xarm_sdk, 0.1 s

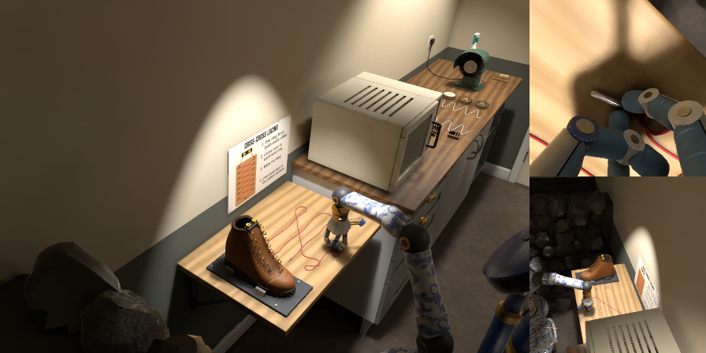R 502 -276 815, -1 -11 -99, -2 99 -11, 19, tips 0 28 98, 11 7 146, -10 7 145. Base. Camera 121 1125 2038, 38 -75 -54, -87 -48 5
arm.set_servo_cartesian([502.2, -275.7, 815.0, -173.7, -0.5, -178.7])
arm.set_gripper_position(111)
arm.move_thumb(0.0, 27.7, 98.4)
arm.move_index(10.6, 6.8, 146.0)
arm.move_middle(-9.5, 6.7, 144.8)
base.move(0.0, 0.0, 0.0)

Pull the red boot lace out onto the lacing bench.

arm.set_servo_cartesian([502.2, -275.6, 814.9, -173.7, -0.5, -178.7])
arm.set_gripper_position(134)
arm.move_thumb(0.0, 27.7, 99.4)
arm.move_index(14.7, 8.7, 148.0)
arm.move_middle(-10.1, 7.1, 144.8)
